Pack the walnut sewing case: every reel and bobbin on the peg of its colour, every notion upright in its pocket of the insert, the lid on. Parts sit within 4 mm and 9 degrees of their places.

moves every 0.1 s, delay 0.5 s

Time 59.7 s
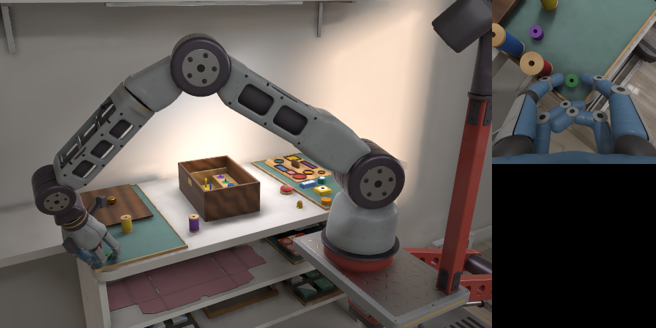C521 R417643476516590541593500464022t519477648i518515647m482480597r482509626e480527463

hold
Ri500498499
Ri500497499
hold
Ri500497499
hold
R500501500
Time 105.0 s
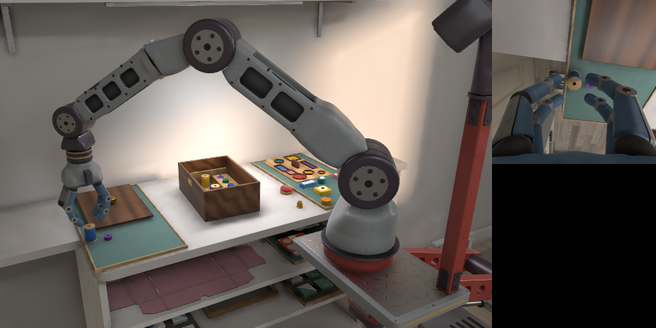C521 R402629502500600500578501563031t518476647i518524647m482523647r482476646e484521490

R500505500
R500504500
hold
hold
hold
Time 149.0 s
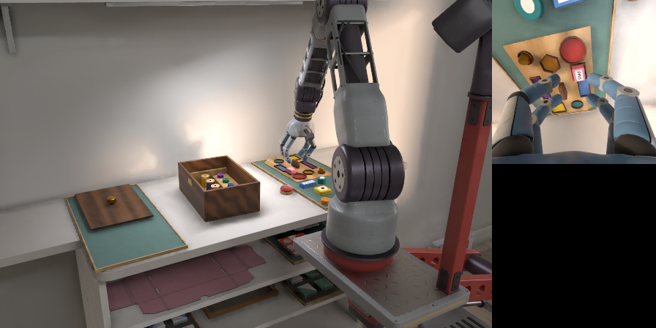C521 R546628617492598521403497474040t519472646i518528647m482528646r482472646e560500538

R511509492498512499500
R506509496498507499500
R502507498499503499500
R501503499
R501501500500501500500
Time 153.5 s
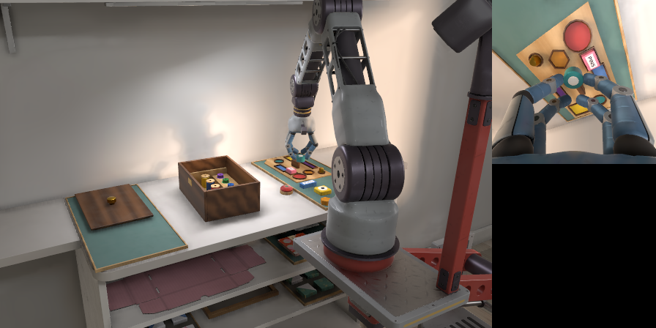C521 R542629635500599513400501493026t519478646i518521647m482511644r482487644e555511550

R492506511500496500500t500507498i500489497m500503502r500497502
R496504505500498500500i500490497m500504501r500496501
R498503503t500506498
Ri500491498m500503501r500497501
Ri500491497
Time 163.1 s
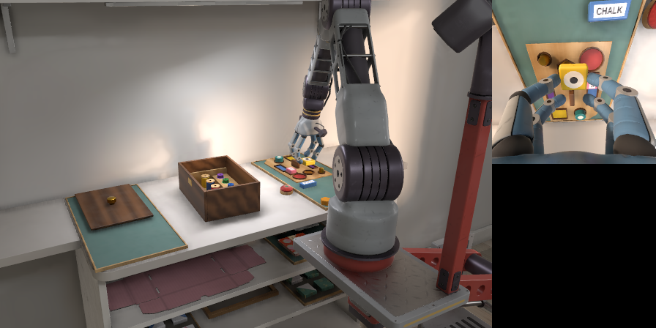C521 R549629627491599511413498451037t519473647i518527647m482520645r482480645e561507547

R493505531501500499500t500505499i500493499m500504501
R496506520501500499500i500492498m500502500
R497504510
R499503505i500492498
hold
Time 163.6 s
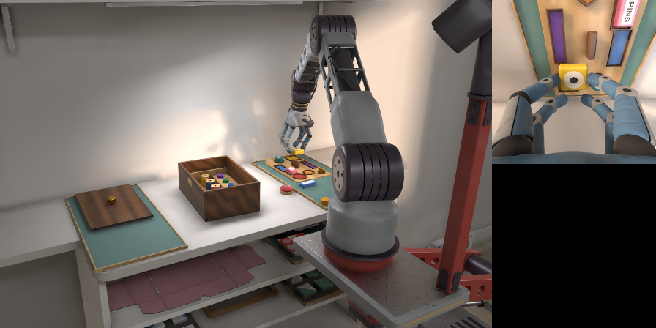C521 R543630654492599511413499451038t519473647i518527647m482519645r482481645e558525563

R500501501t500506498i500491498m500499500r500501499
hold
Rt500507498
Rt500508498i500489497m500497499r500502499
Rt500509498i500487496m500496499r500503499
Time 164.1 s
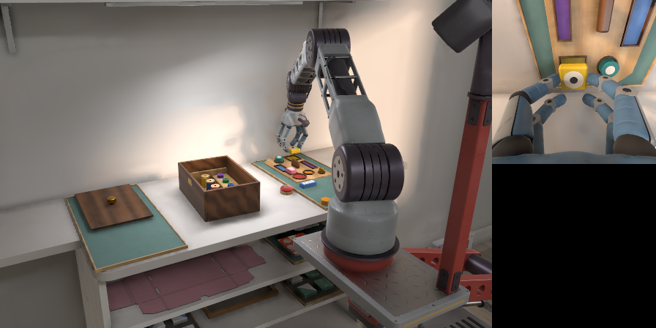C521 R542633660493599512413500451038t519473647i518527647m482521645r482479646e557531567

Rr500504499
Rr500502500
Ri500489497
R500503500t500507498i500490498m500502501r500498501
R500508500i500492498m500503501r500497501
R500512500500501500500t500506498m500504501r500496501
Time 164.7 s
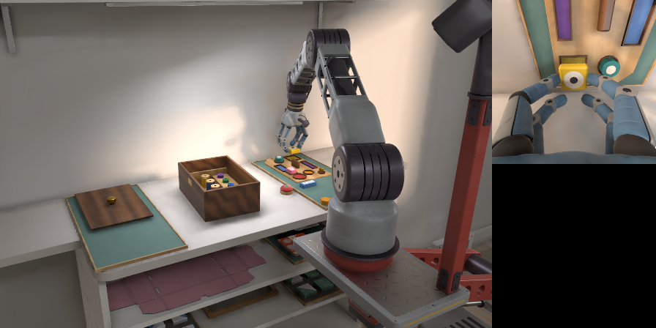C521 R542633660493599512413500451037t519473647i518527647m482518644r482482644e557531567

R500512500t500505499i500493499m500504501r500496501
R500510501i500492498m500502500r500498500
R500508501t500508498i500489497m500498499r500502499
R500505500t500509498i500487497m500495499r500505499
Rm500495499
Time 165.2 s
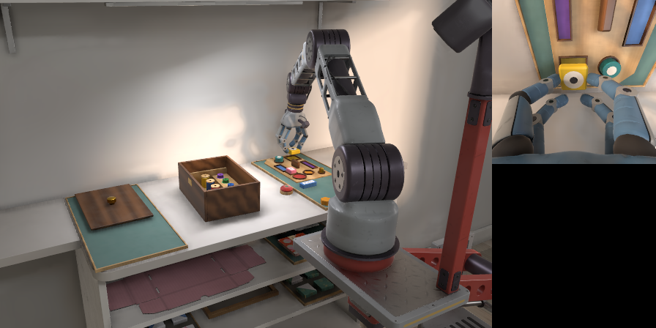C521 R542635660493599512413500451037t519474647i518527647m482519645r482481645e556532568

Ri500487497
Rt500508498i500488497m500499500r500501500
Rt500506499i500490498m500503501r500497501
Rt500503499i500495499m500502500r500498500
Rt500501500i500499500m500499500r500501500
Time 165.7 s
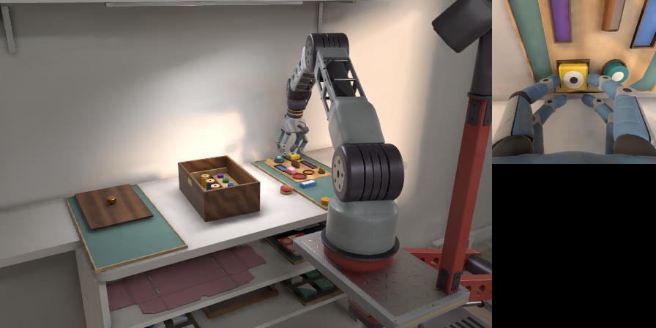C521 R542639660493599512412500452037t519474647i518527647m482518644r482482644e556534569

Rt500500499i500501500m500499500r500501500
Rt500499500m500500499r500500499
Ri500501500m500502500r500498500
Rt500499500i500501500
Rt500495500i500505500m500506501r500494501
Rm500511502r500489502
Rt500497500i500503500m500511502r500489502
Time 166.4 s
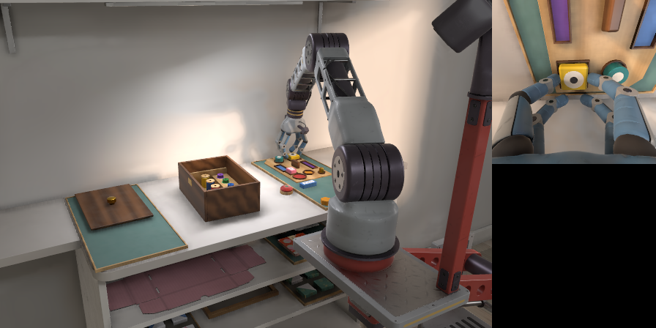C521 R542639660493599512412500452040t519472647i518529647m482517645r482483644e556534569

Rt500500499i500500499
Rt500501500m500505501r500495501
hold
hold
R500494500
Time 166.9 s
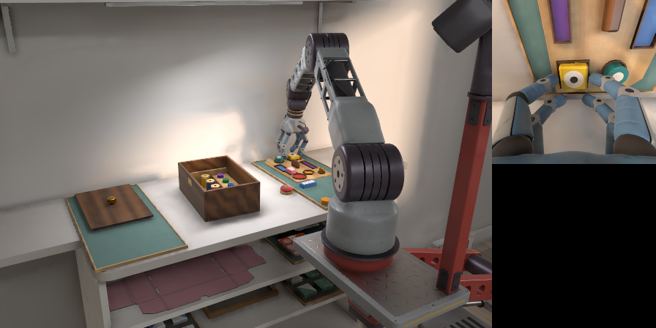C521 R542639660493599512412500452049t519468647i518533647m482524645r482476645e556534569

R500487500
R500484500
R500486500
R500491500
hold
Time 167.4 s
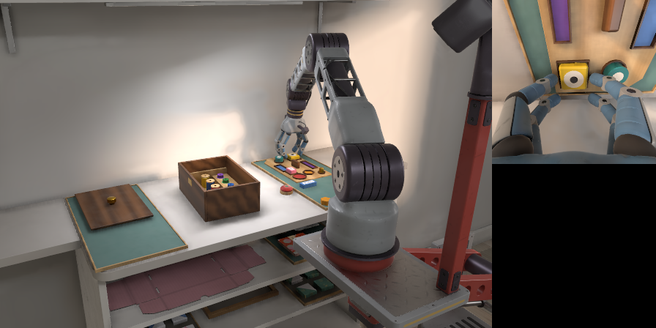C521 R542637660493599512412500452047t519468647i518532646m482531647r482469647e556534568

hold
R504496495499498500500t500502500i500499500m500498500r500502500
R507492489499496499500t500506500i500495500m500495500r500505500
R513490480499494498500i500492500
R518492472499493497500t500505500i500490500m500495500r500505500
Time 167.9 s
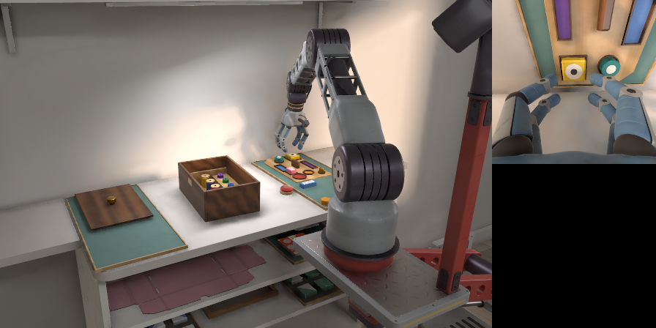C521 R542633660493599512412500452047t519468647i518532646m482531647r482469647e557531567

R525494464499492497500t500505500i500496500m500495500r500505500
R528495457498491497500t500505500i500496500m500495500r500505500
R531496453498491497500t500507498i500492498m500490497r500510497
R532498451498492498500t500501500i500499500m500499500r500501500
R533499450498492498500i500500501m500499500r500501500
R532499450498493498500t500498501i500502501m500502501r500498501
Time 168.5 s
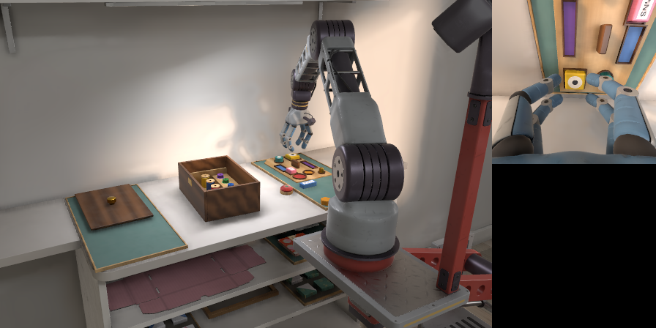C521 R548629651495599511417502444033t519475647i518524646m482526647r482474647e560520560

R532500450498493498500
R532501450497493498500
R532502450497492498500
R532503451497491499500
R531505453497490499500
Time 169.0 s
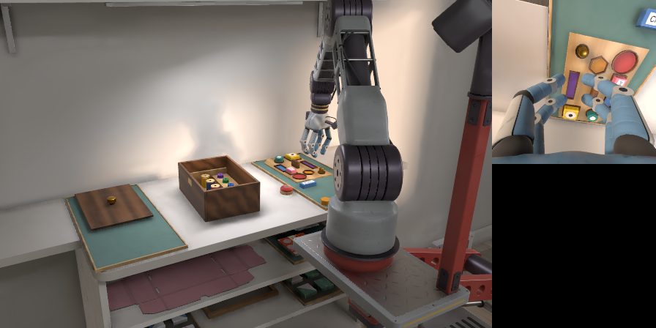C521 R565628626497600508427503432026t519479647i518521646m482521646r482479646e568505545

R528507457497490499500
R523508464497490499500
R518510472497491499500
R511510483498494499500
R506509491499497499500
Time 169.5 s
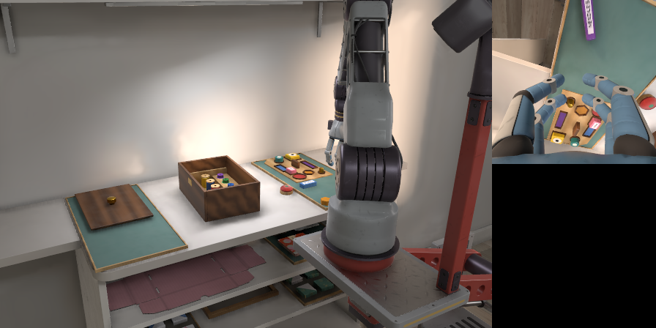C521 R582629601499600504438502422026t519479647i518521646m482521646r482479646e575496532

R503506496
R501504499
hold
R500500500
hold
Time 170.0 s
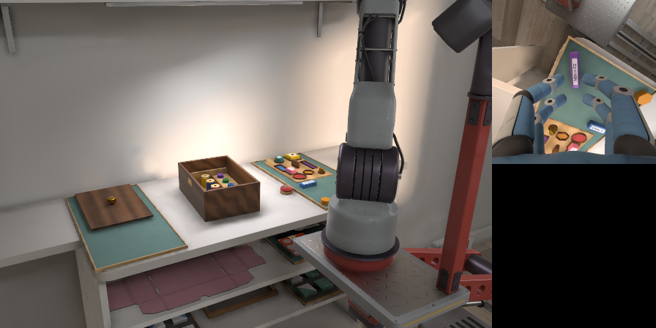C521 R592633586500600500450500414026t519479647i518521646m482521646r482479646e579495530

R500500500
hold
hold
hold
R500506500
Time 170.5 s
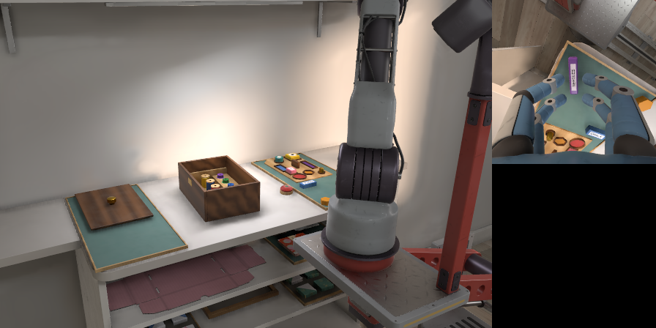C521 R593635585500600500450500413026t519479647i518521646m482521646r482479646e580495530

R500511500
R500513500
R500511500
R500509500
R500507500
R500504500
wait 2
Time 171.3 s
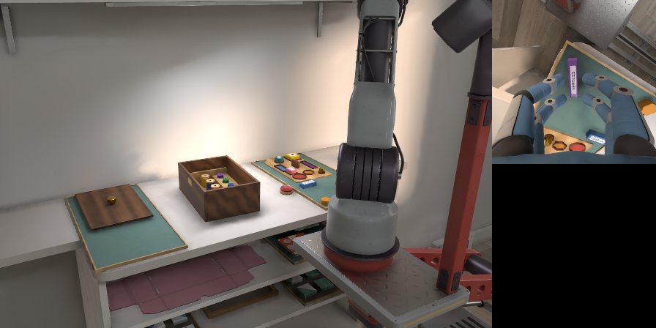C521 R592639585500600500450500413026t519479647i518521646m482521646r482479646e580498533

Rt500502500i500499500m500499500r500501500
Rt500505500i500495500m500496500r500504500
Rt500505500
Rt500505500i500495500m500496500r500504500
Rt500505500i500495500m500496500r500504500
Rt500505500i500495500m500496500r500504500
Rt500501500i500498500m500496500r500504500
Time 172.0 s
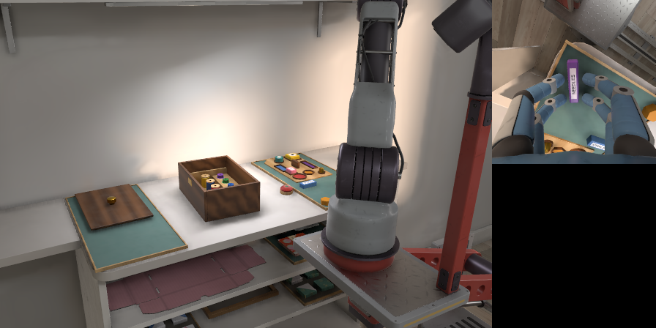C521 R592641585500600500450500413025t519480647i518521646m482520646r482480646e581499535

Ri500500499m500501500r500501500
Rt500505498i500494497m500495498r500504498
Rt500509496i500489495m500491496r500509496
R500499500t500511496i500485495m500486495r500513495
R500492500i500485495
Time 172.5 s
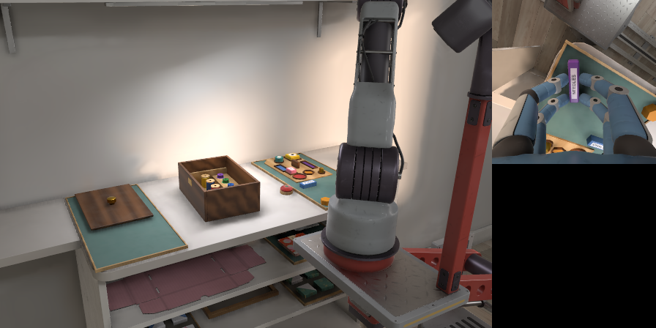C521 R592641585500600500450500413013t519485647i518515647m482515647r482485647e581499535

R499484502
R493479512500503500500
R486479523500507500500m500488495
R478483536500512500500
R472489545500514500500
R467494551500514500500
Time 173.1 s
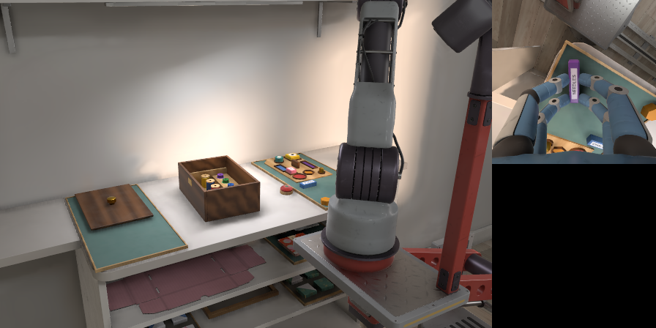C521 R592638585500600500450500413011t519487647i518514646m482514646r482486646e580497533

R466497552500512501500
R466499553500511501500
R467500553500511500500
R468502551501511500500
R471503547501511500500
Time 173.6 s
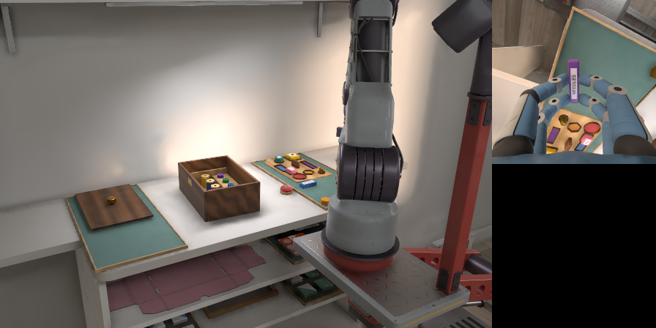C521 R582630601501600500436500423011t519487647i518514646m482514646r482486646e573500538

R475504540501511501500
R479505532501511501500
R487506521501509500500
R492506512500505500500
R497504506500503500500
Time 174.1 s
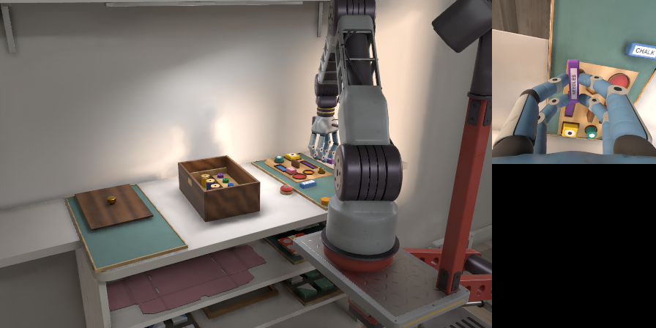C521 R563631630501600499420500440011t519487647i518514646m482514646r482486646e565513553

R498503504
hold
hold
hold
hold
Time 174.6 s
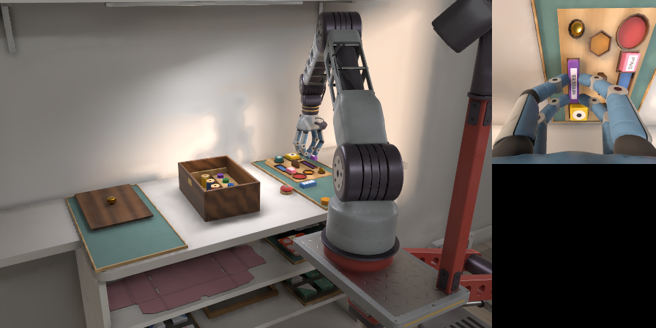C521 R556633641500600499413500451011t519487647i518514646m482514646r482486646e562521560

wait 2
R501505500500500501500
R502510501499499502500
R502513501
R500511500
R500509500
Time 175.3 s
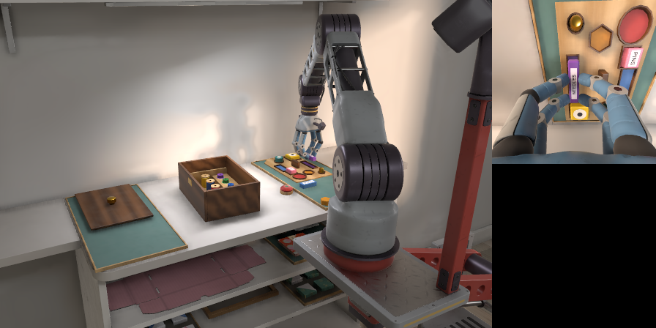C521 R556634641500600500413500451011t519487647i518514646m482514646r482486646e561521560

R500507500
R500504500
hold
R500501500
hold
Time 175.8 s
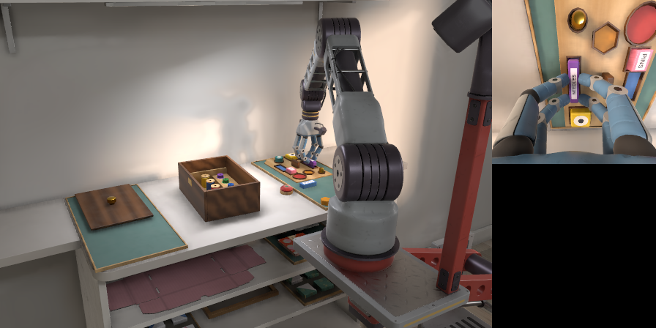C521 R556639641498600499413498450011t519487647i518514646m482514646r482486646e562524563

Rt500508497i500490497m500491497r500509497
Rt500503499i500497499m500497499r500503499
Rt500499500i500501500m500501500r500499500
hold
Rt500499500i500501500m500501500r500499500
hold
Rt500497500i500503500m500503500r500497500
Rt500496500m500503500
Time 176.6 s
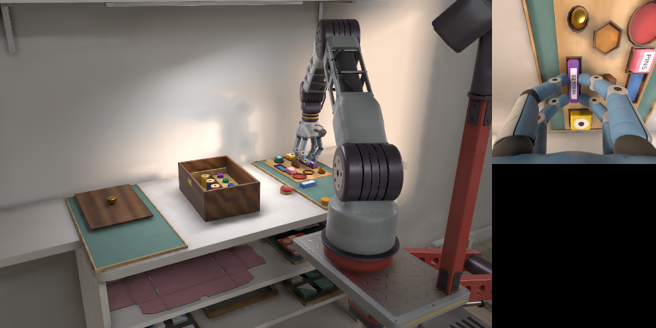C521 R557640641498600499413498450012t519486647i518514646m482514646r482486646e562525563

hold
hold
hold
hold
R500492500t500498499i500503500m500503500r500497500
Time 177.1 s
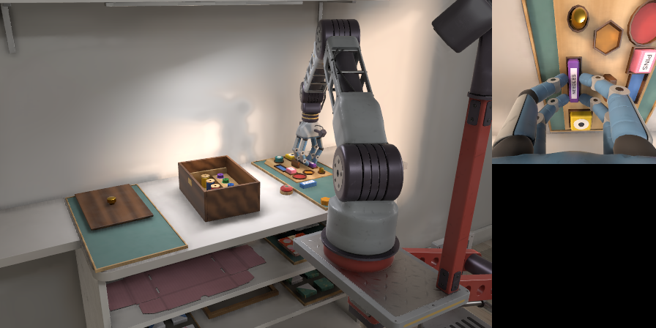C521 R556640641499600499413498450019t519483647i518517647m482517646r482483646e562525563

R500484499500501500500t500495499i500505500m500505500r500494500
R499480492500507500500i500505500m500505500
R498483483500514500500t500497500
R497487475500523500500
R497492470499530499500
R496496464499534499500
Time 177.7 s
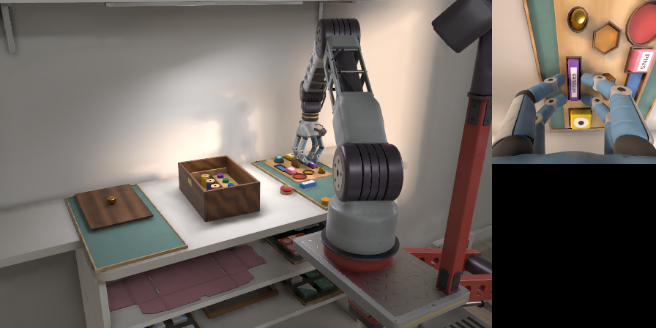C521 R557636641498600499413498451028t519478646i518521647m482521646r482478646e562523562

R495497458500535499500
R495498452500535500500
R494500449500535500500
R494501451499535500500
R495502455499535500500
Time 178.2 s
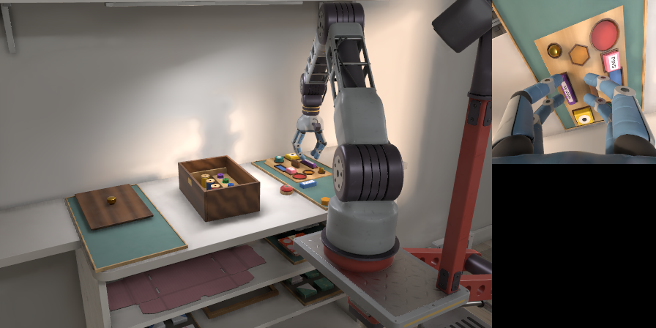C521 R555631628499600499400499491032t519476646i518524647m482524646r482476646e561512552

R497503464500534500500
R497504472500531500500
R497505480499526500500
R498505485499521500500
R499505491500515500500
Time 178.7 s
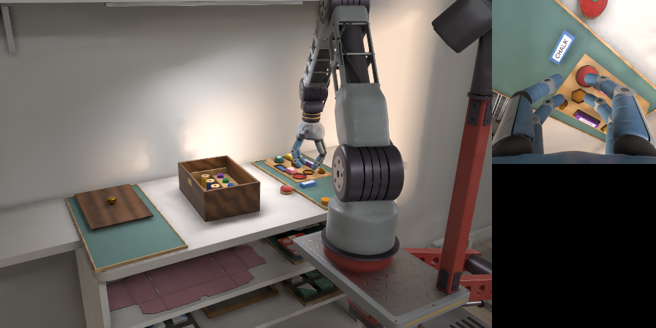C521 R553631601499600500418500557032t519476646i518524647m482524646r482476646e560500538

R500505494500509500500
R500504497500505500500
R500502499
R500501500500501500500
hold
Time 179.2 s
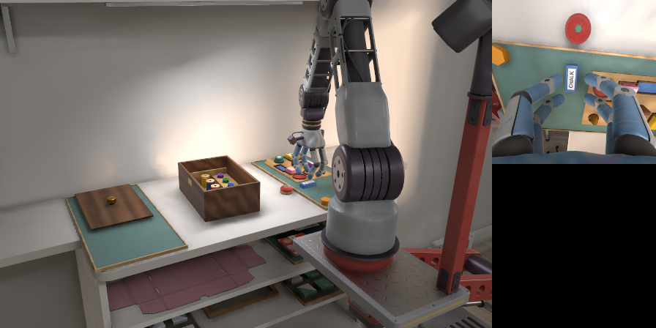C521 R552633593500600500445500583032t519476646i518524647m482524646r482476646e560497533

hold
hold
hold
R499506500
R499511500
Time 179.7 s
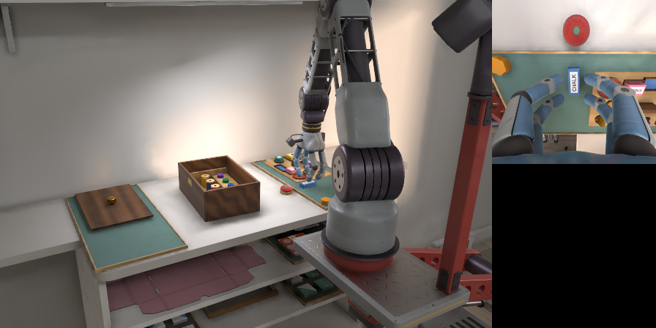C521 R552634592500600500449500586032t519476646i518524647m482524646r482476646e560497534

R499513500
R500511500
R500509500
R500507500
R500505500
R500502500
hold
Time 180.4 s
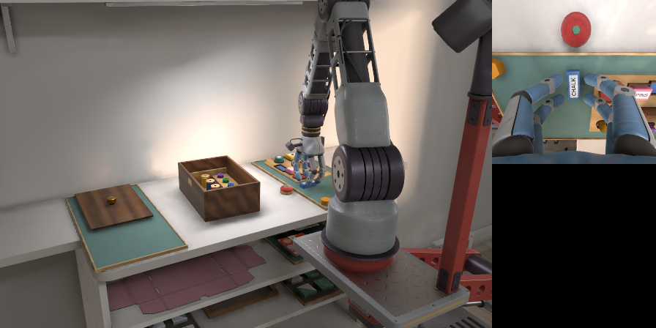C521 R552639592500600500449500586032t519476646i518524647m482524646r482476646e559499537

hold
hold
Rt500501500i500498500m500499500r500501500
Rt500505500i500494500m500495500r500505500
hold
Rt500505500i500494500m500495500r500505500
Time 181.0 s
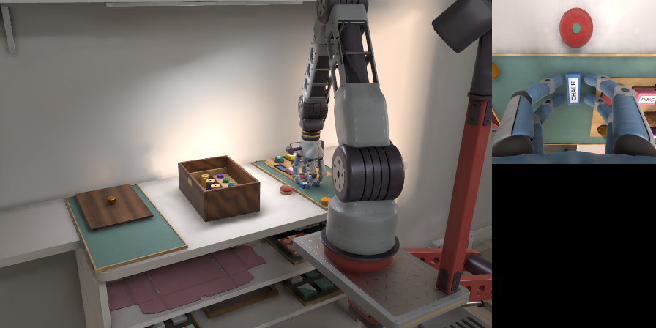C521 R552641592500600500449500586031t519476646i518524647m482524646r482476646e559500538

Rt500505500i500496500m500495500r500505500
Rt500501500i500497499m500498500r500502500
Rt500504498i500492497m500493498r500507498
Rt500508497i500487495m500489496r500511496
R500499500t500509497i500486495m500488495r500513495
R500492500i500487495
R499484501500501500500t500508497
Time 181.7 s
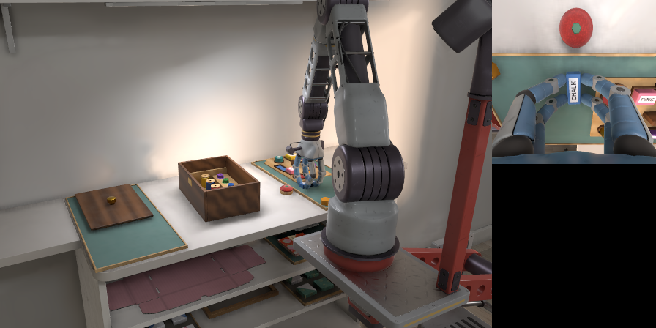C521 R552641592500600500449500586020t519482647i518518647m482518647r482482647e559500538

R497480506500508500500r500511496
R495481511500516500500
R492484516500524500500
R490489519500530500500
R488493524500534500500
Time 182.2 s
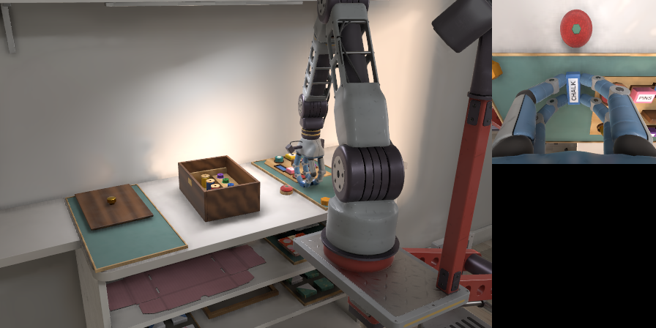C521 R551638592500600500449500586017t519483646i518516646m482516646r482483646e559499536

R486495529500536500500
R483497534500536500500
R481499538500536500500
R480500539500536500500
R481501538501536501500
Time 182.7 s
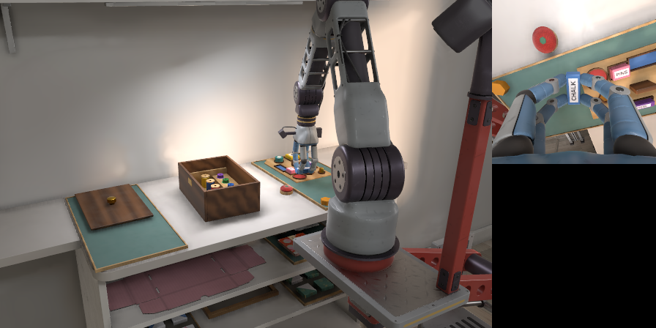C521 R547631601500600500491500600017t519483646i518516646m482516646r482483646e557499536

R484503533501534501500
R487504526501532500500
R491504519500527500500
R493504513500522500500
R496505508500515500500
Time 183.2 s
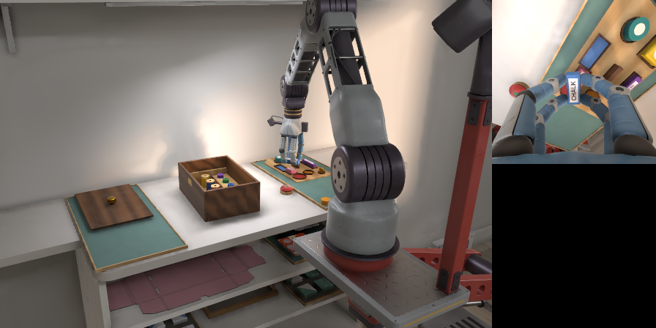C521 R537630620500600499553500585017t519483646i518516646m482516646r482483646e552508547

R497505505501509500500
R500504503501505500500
hold
R500500500500501500500
hold
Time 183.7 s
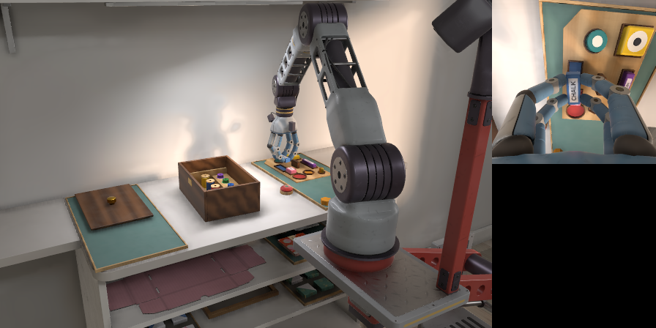C521 R532632629500600499585500553017t519483646i518516646m482516646r482483646e550515553

hold
hold
hold
R500506501500500501500
R501511501500501502500
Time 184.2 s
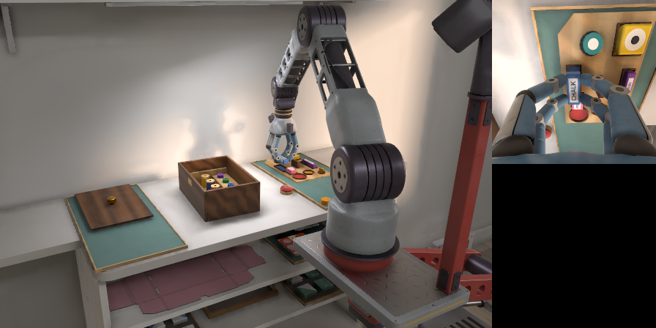C521 R532633630500600500587500549017t519483646i518516646m482516646r482483646e549516554

R501513500
R501511500
R500510500
R500508500
hold
R500502500
R500500500i500489496m500490497
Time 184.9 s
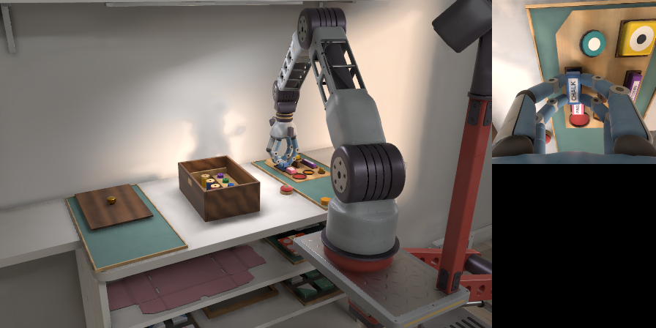C521 R532638630498600500588502548017t519483646i518516646m482516646r482483646e550518556

hold
Rt500506498i500491497m500492498r500509497
Rt500502499i500497499m500497499r500503499
Rt500499500i500501500m500500499r500499500
hold
Rt500499500m500501500r500499500
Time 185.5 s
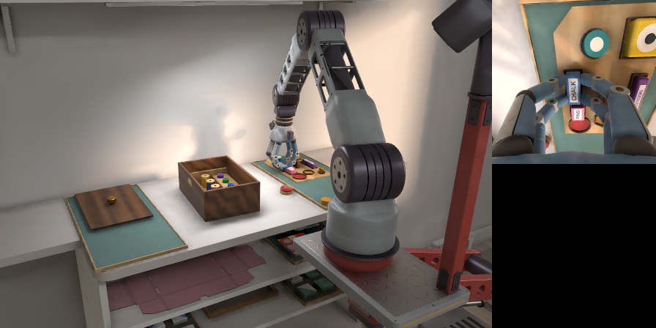C521 R532640630498600500588501548017t519483646i518516646m482516646r482483646e550519557

Rt500499500i500501500m500501500r500499500
Rt500498500i500502500m500503500r500498500
Rt500498500m500502500
Ri500503500m500502500
Rm500502500r500499500
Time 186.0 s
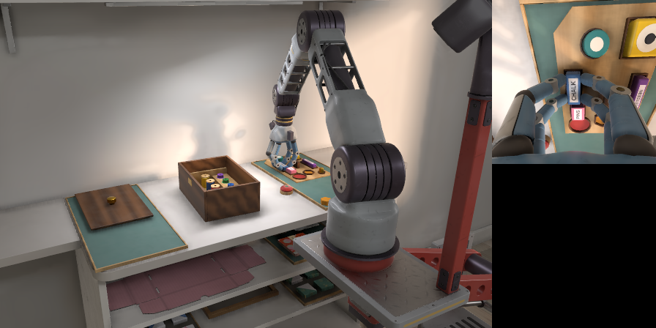C521 R532640630498600500588501548020t519481646i518518647m482518646r482481646e550519557

Ri500502500m500502501r500499500
hold
Ri500501500
hold
hold
R500494500
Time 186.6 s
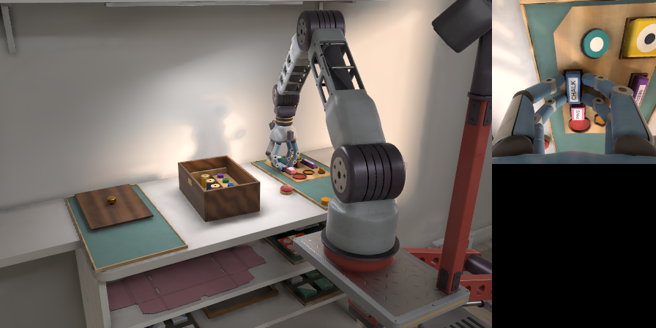C521 R532640630498600500588501548027t519479646i518521647m482521647r482479646e550519557

R500488500
R500485500
R500487500
R500492500
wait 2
R500495497498497499500t500498500i500502500m500502500r500498500
R500490492497493497500t500494500i500505500m500505500r500495500
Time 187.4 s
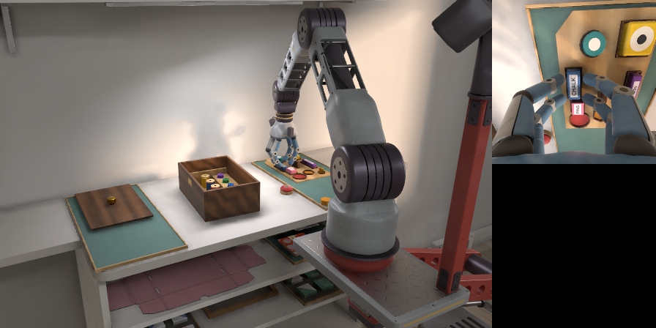C521 R532635630498600500588501548027t519479646i518522647m482522647r482478646e550516555

R500488485497487494500t500491500i500508500m500509500r500491500
R501491476495483492500t500489500i500511500m500511500r500489500
R501493464493479490500i500508500
R502494453493477489500t500496500
R502497445493477490500
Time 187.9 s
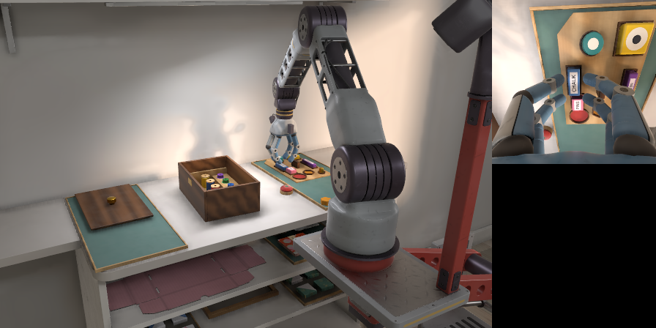C521 R532633629499600498586501551029t519478646i518523647m482522647r482478646e550515554

R503499442493478490500
R503502444493479490500
R502503449493479490500
R501505460493480491500
R501505471493482493500
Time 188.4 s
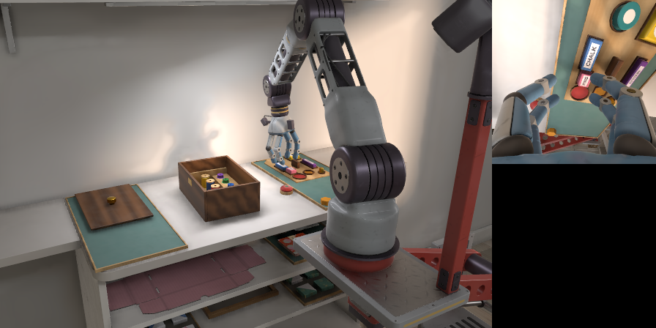C521 R534628611517598492563495577051t519466646i518533647m482534647r482467647e545507544

R501506483495488495500
R500506490497493497500
R500505495498496498500
R500503498
hold
